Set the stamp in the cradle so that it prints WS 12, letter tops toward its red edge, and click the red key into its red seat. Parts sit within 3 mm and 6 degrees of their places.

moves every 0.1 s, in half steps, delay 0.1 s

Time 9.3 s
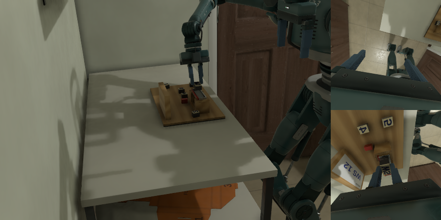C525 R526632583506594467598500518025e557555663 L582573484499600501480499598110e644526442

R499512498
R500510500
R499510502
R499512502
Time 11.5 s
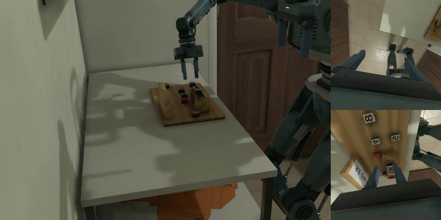C525 R519629595506596473597501525038e560554667 L582573484499600501480499598110e644526442

R442502586519480505500
R440508585519480507500
R440518585518480509500
R443526582518480509500
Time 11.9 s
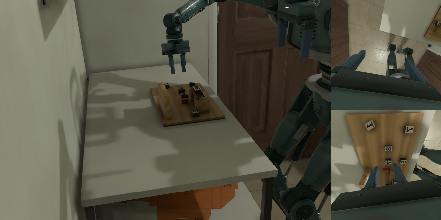C525 R507629613506599486592500539038e560553667 L582573484499600501480499598110e644526442

R447534575516482508500
R457540559513486507500
R471540538509490505500
R485532519
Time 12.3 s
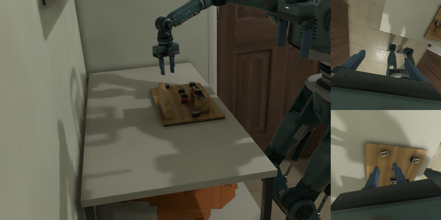C525 R495635629501600498586500551038e558557665 L582573484499600501480499598110e644526442

R495522505501498502500
R500512500
R502506501
R500504500
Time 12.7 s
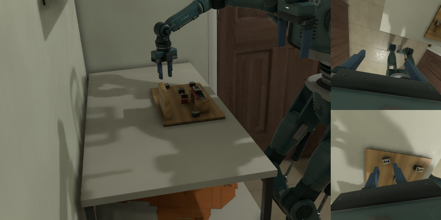C525 R493641631500600500584500554038e557560664 L582573484499600501480499598110e644526442

hold
hold
hold
R500510500
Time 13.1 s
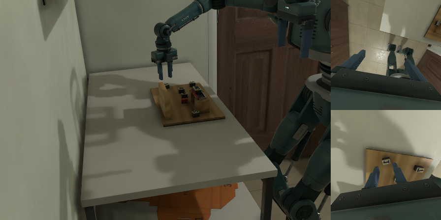C525 R493641631500600500584500553038e557560664 L582573484499600501480499598110e644526442

R501522502
R501530502
R499534502
R500532500
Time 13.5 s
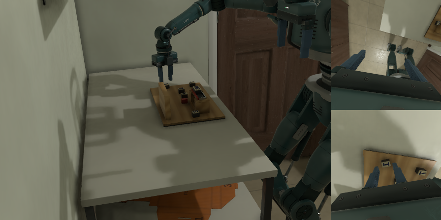C525 R494646632500600500584500554038e556562663 L582573484499600501480499598110e644526442

R500524500
R500516500
R500508500
R500504500
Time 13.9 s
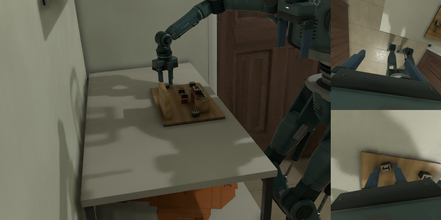C525 R494651632500600500584500554038e556564662 L582573484499600501480499598110e644526442

hold
hold
R500500500500502500462
hold
hold
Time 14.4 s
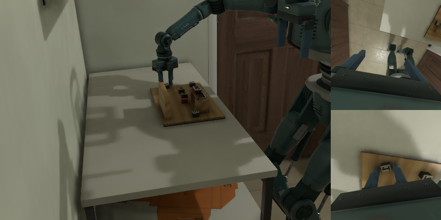C525 R494651632500600500585500553037e555565662 L582573484499600501480499598110e644526442

hold
hold
hold
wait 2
R503478495
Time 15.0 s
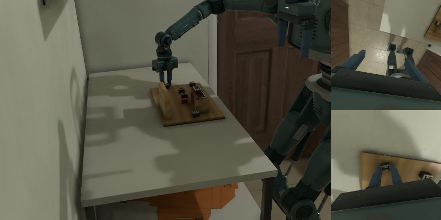C525 R494651632500600500585500553025e555565662 L582573484499600501480499598110e644526442

R507456487500502500500
R516438469500506500500e508460508
R530434448500510500500e505454503
R539440432501514498500
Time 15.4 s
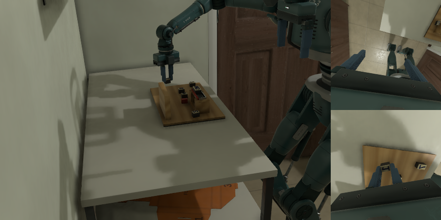C525 R496641627499600500587501550025e557560663 L582573484499600501480499598110e644526442

R545452423501516498500
R547462415501518498500
R548468411500518500500
R550476412498518499500
